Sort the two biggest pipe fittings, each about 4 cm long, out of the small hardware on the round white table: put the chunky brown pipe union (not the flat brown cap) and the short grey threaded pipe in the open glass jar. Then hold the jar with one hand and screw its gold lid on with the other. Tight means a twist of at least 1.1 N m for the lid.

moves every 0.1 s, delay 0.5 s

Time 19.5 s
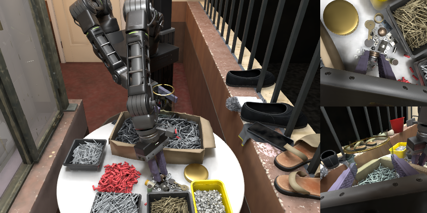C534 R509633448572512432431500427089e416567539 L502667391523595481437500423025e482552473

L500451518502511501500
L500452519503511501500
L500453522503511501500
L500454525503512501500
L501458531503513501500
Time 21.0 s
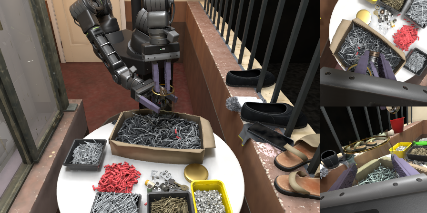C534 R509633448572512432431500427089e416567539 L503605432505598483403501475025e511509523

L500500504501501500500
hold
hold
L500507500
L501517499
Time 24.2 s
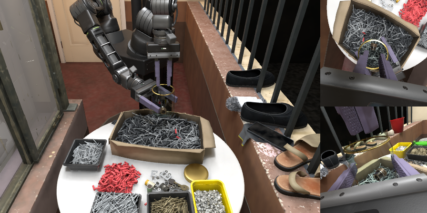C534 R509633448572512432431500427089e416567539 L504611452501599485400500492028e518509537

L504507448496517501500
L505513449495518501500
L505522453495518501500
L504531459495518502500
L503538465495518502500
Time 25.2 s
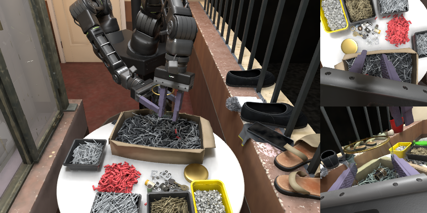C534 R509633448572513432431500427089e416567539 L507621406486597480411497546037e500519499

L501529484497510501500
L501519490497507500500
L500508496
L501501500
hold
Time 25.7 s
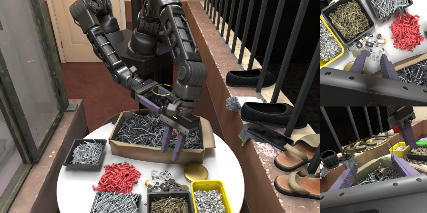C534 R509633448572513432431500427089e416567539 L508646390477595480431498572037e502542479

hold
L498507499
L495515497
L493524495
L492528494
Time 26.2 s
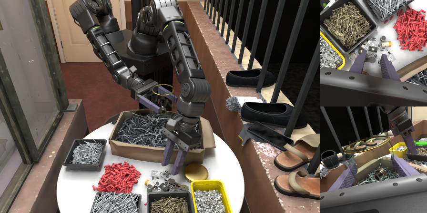C534 R509633448572512432431500427089e416567539 L508653386475595480437500578037e504553474

L493523496
L496515498499499500500
L497511499
L497509499
L499504500
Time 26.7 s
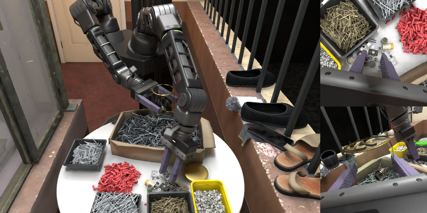C534 R509633448572512432431500427089e416567539 L506662384475595480437500578037e504558472

hold
hold
L499499501500500500497
L499499501
hold
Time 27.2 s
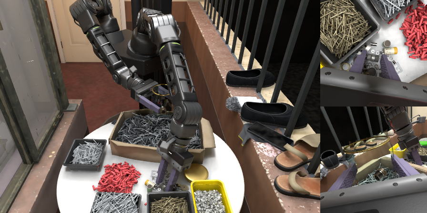C534 R509633448572512432431500427089e416567539 L504670382475595479436500577037e503566470

L500498502500500500497
L500498502500500500497
L500498501500500500497
L500498501500500500497
hold
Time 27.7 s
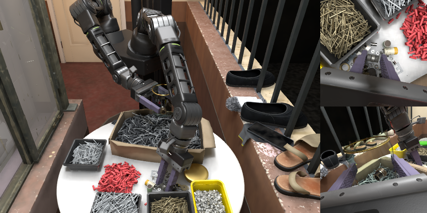C534 R509633448572512432431500427089e416567539 L503670382475595479436500577034e503567470

L500498502499500500497
hold
hold
L500499501
hold
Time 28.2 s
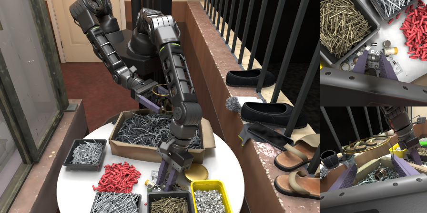C534 R509633448572512432431500427089e416567539 L503670382475595480436500577030e503567470

L500499502
hold
L500497501
L500490501
L500481502
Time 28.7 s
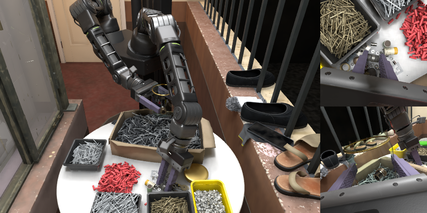C534 R509633448572512432431500427089e416567539 L504670382475595479436500577030e503566470

L500472505501498500500
L500465509503495499500
L500458514504492498500
L500453519505488498500
L500451522506487498500
L501451523507487497500
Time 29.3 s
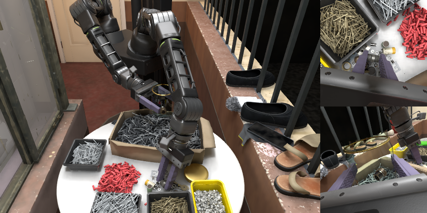C534 R509633448572512432431500427089e416567539 L504665382475595479436500577030e503564471

L501451523507486497500e487471516
L501451523507486498500
L500452526508486498500
L500455530508486497500
L500460535508485497500
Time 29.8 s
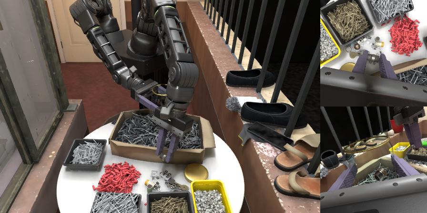C534 R509633448572512432431500427089e416567539 L504641391482597483422497563030e499543478

L500466541508484497500
L499474547508484497500
L499482552508484497500
L499490554508485497500
L499496554508486497500
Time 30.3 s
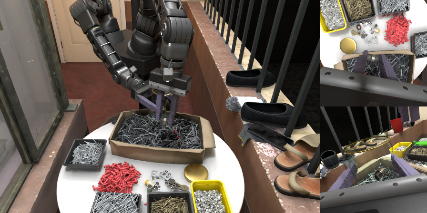C534 R509633448572512432431500427089e416567539 L504615405491599492408494539030e494526490

L499499552508487497500
L499500548507488498500
L499500536505491498500
L499500524503495499500
L499499512502498499500
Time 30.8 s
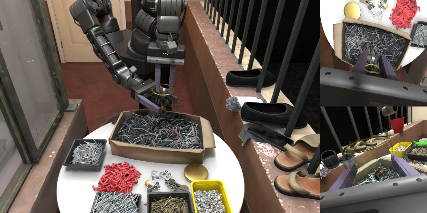C534 R509633448572512432431500427089e416567539 L504605432497600503400496509030e500513509

hold
L500499502
hold
L500500502
L500507502
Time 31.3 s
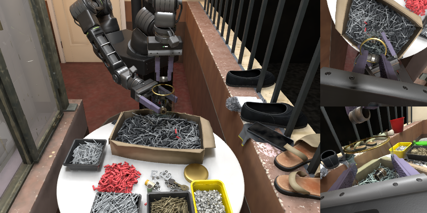C534 R509633448572512432431500427089e416567539 L504606451499599511400500492030e512510523

L500516503
L499529505
L499539507
L500542507
L499541507
L500533506
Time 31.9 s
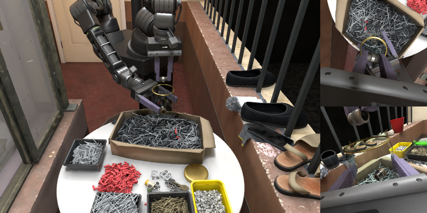C534 R509633448572512432431500427089e416567539 L504608451499599512400500492030e512510522

L500523505
L500516503
L500512503499500500503
L500506502
hold
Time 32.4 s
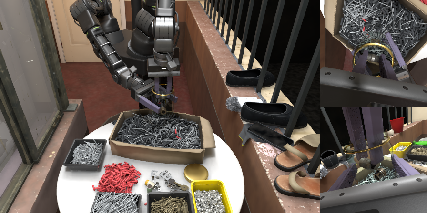C534 R509633448572512432431500427089e416567539 L503629454499599513400500492030e505511514

hold
hold
hold
hold
L500491500
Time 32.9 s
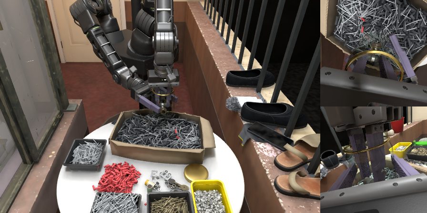C534 R509633448572512432431500427089e416567539 L504638455500599512400500492030e501513509

L500481499
L500469498
L500459497
L500454496
L501453495501500500540
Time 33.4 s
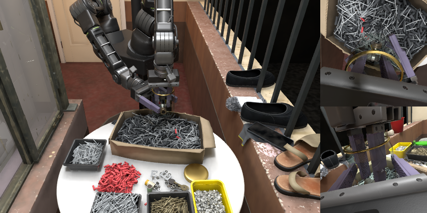C534 R509633448572512432431500427089e416567539 L504638455499599512400500492033e501513509

L502461494501500500540
L504471491500500500540
L509484482500500500540
L516495472499500500540
L521501464498501500540
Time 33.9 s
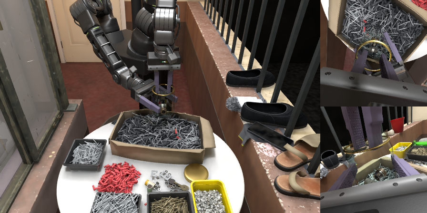C534 R509633448572512432431500427089e416567539 L504618452499599511400500492033e509510519

L524503459498501500540
L524508458497501499540
L524514459497501499540
L522521463497501500534
L520529466496501500500
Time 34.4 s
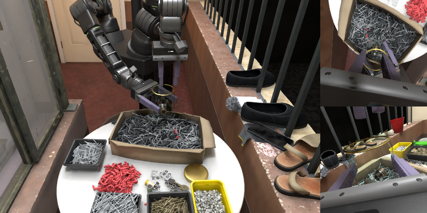C534 R509633448572512432431500427089e416567539 L509607441499599511400500492043e506511516

L517535471496500499500
L515540475496500499500
L514542477496501500500
L513542478496501500500
L512540480
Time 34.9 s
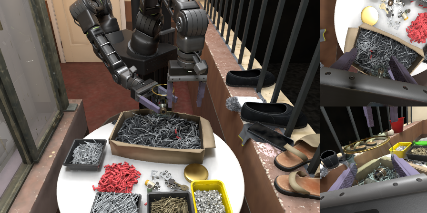C534 R509633448572513432431500427089e416567539 L522616418499600508400500495088e495524493

L510535483497500499500
L508526487
L505516492498500500500
L502507497
L501501500
